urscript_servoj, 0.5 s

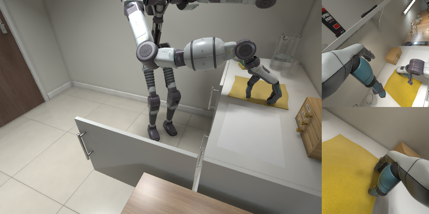R joints 76 7 -57 75 39 -66 13, 821 184 882, 1 1 -100, 77 64 1, 70, tips 21 12 153, 30 103 154, 6 103 155. L joints 102 54 -44 121 58 -105 56, 667 263 1326, 17 2 -99, -98 -14 -17, 119, tips 22 14 152, 30 -130 154, 6 -130 154. Torso joints 487. Camera 1300 -513 1333, -76 30 -58, 38 93 -2
servoj([1.3303, 0.1143, -0.9896, 1.3009, 0.6796, -1.1506, 0.2328]) # right
rq_move(105) # right
set_thumb([0.021, 0.012, 0.153]) # right
set_index([0.030, 0.103, 0.154]) # right
set_middle([0.006, 0.103, 0.155]) # right
servoj([1.7742, 0.9456, -0.7693, 2.1164, 1.0153, -1.8357, 0.9807]) # left
rq_move(0) # left
set_thumb([0.022, 0.014, 0.152]) # left
set_index([0.030, -0.130, 0.154]) # left
set_middle([0.006, -0.130, 0.154]) # left
set_torso([0.487])

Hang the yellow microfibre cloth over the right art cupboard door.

servoj([1.3288, 0.1129, -0.9909, 1.2954, 0.6790, -1.1476, 0.2311]) # right
rq_move(139) # right
set_thumb([0.021, 0.020, 0.153]) # right
set_index([0.030, 0.094, 0.154]) # right
set_middle([0.006, 0.094, 0.154]) # right
servoj([1.7750, 0.9449, -0.7692, 2.1140, 1.0150, -1.8350, 0.9790]) # left
